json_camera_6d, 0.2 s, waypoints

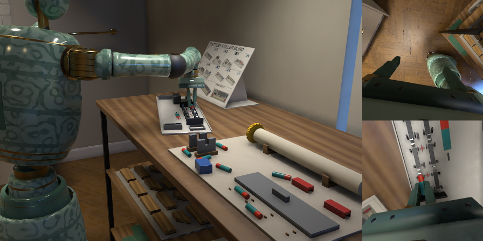R 48 -72 1627, 3 100 9, -99 4 -9, 12. L -677 -231 1819, 1 95 30, 81 17 -56, 110. Base. Camera 442, -1 -95 -30
{"right": {"position": [0.048, -0.072, 1.627], "rotation": [0.097, 0.089, -0.991, -0.995, 0.039, -0.094], "gripper": 0.012}, "left": {"position": [-0.677, -0.231, 1.819], "rotation": [0.589, -0.244, 0.770, 0.808, 0.170, -0.564], "gripper": 0.110}, "base": [0.000, 0.000, 0.000]}

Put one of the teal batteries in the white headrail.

{"right": {"position": [0.049, -0.074, 1.628], "rotation": [0.097, 0.088, -0.991, -0.995, 0.038, -0.094], "gripper": 0.024}, "left": {"position": [-0.677, -0.231, 1.819], "rotation": [0.589, -0.244, 0.771, 0.808, 0.169, -0.564], "gripper": 0.110}, "base": [0.000, 0.000, 0.000]}
